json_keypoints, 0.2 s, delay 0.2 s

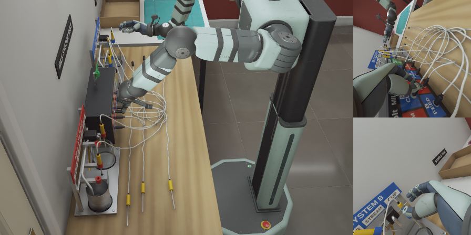R 575 -437 170, 89 46 -2, 46 -89 -1, 21, tips 13 22 104, 20 56 105, 6 56 105, -8 34 55. L 563 48 100, 31 -1 -95, 2 100 -1, 0, tips 18 -32 105, 14 -43 105, 6 -37 53, -8 -32 49. Base. Camera 437 1113 1039, -6 -73 -68, -100 7 1
{"right": {"points": [468.9, -492.0, 172.1, 566.0, -418.5, 170.2, 585.0, -455.2, 169.7], "thumb": [13.1, 21.9, 104.5], "index": [19.8, 55.9, 105.3], "middle": [5.7, 55.8, 105.5], "ring": [-8.5, 34.1, 55.2]}, "left": {"points": [526.3, 49.6, 213.9, 563.6, 57.8, 99.7, 563.3, 37.8, 99.9], "thumb": [17.5, -31.8, 105.5], "index": [14.0, -42.6, 105.1], "middle": [5.6, -37.5, 52.6], "ring": [-8.1, -32.2, 49.4]}, "base": [0.0, 0.0, 0.000]}

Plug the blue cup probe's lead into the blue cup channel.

{"right": {"points": [474.1, -491.9, 169.5, 571.1, -418.3, 167.2, 590.2, -455.3, 166.5], "thumb": [13.2, 21.7, 104.2], "index": [19.7, 56.3, 105.3], "middle": [5.7, 56.5, 105.6], "ring": [-8.5, 34.0, 54.7]}, "left": {"points": [521.9, 52.2, 210.5, 561.6, 61.8, 97.2, 561.5, 40.7, 97.3], "thumb": [10.8, -27.6, 103.4], "index": [12.9, -52.7, 104.7], "middle": [5.6, -36.5, 58.6], "ring": [-8.1, -33.2, 54.4]}, "base": [0.6, 0.0, 0.000]}
